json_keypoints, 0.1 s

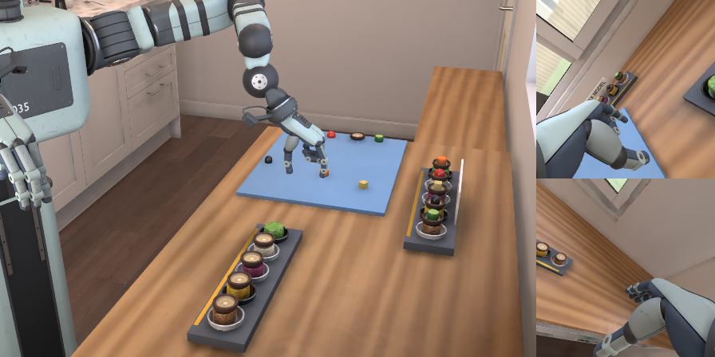R 511 -235 285, 0 0 -100, 100 0 0, 81, tips 13 -10 103, 18 89 104, 3 90 105, -11 90 102. L 492 352 93, 0 0 -100, -90 -43 0, 36, tips 12 -6 105, 12 -73 105, 5 -36 62, -8 -34 55. Base. Camera 1221 -558 639, -61 66 -43, 74 67 0
{"right": {"points": [511.0, -234.7, 404.6, 460.4, -234.7, 284.7, 561.0, -234.7, 284.4], "thumb": [12.5, -10.3, 103.3], "index": [17.8, 89.0, 104.3], "middle": [3.3, 89.6, 105.3], "ring": [-10.6, 89.9, 102.2]}, "left": {"points": [491.1, 352.6, 213.2, 466.5, 340.3, 93.1, 516.7, 364.4, 93.3], "thumb": [12.3, -6.3, 104.5], "index": [12.4, -72.8, 105.4], "middle": [5.4, -36.5, 61.9], "ring": [-8.3, -33.7, 55.1]}, "base": [0.0, 0.0, 0.000]}

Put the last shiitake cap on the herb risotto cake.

{"right": {"points": [510.7, -234.2, 404.8, 460.1, -234.3, 284.9, 560.7, -234.3, 284.7]}, "left": {"points": [472.7, 404.5, 212.9, 448.8, 390.3, 92.8, 497.2, 418.2, 92.9], "thumb": [12.4, -6.0, 104.5], "index": [12.5, -73.0, 105.4], "middle": [5.4, -36.5, 62.0], "ring": [-8.3, -33.8, 54.4]}, "base": [-0.1, 0.0, 0.000]}
